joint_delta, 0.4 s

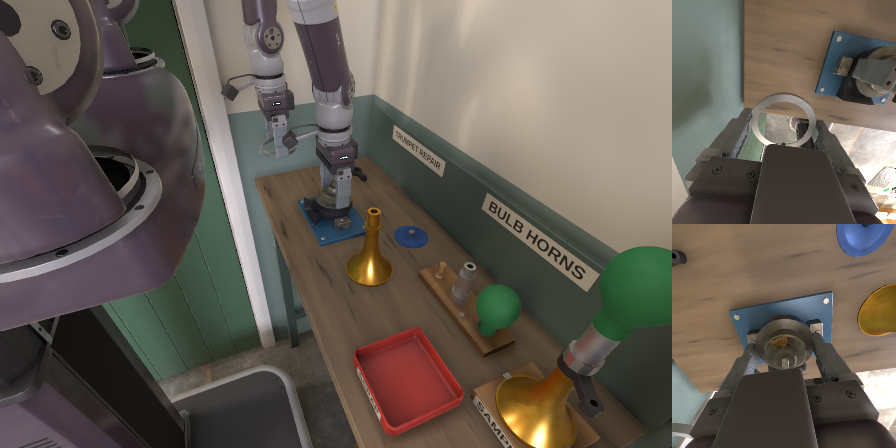R joints -46 69 8 73 0 29 46, 392 154 71, 1 0 -100, 1 -100 0, 77. L joints 25 31 34 116 -8 -1 -19, 308 307 135, 1 0 -100, -2 -100 0, 87. Torso joints 853. Base. Camera 168 -416 474, 29 72 -63, 93 -37 0

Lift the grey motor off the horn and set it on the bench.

R501501500499500502499468 L500500500500500500500489
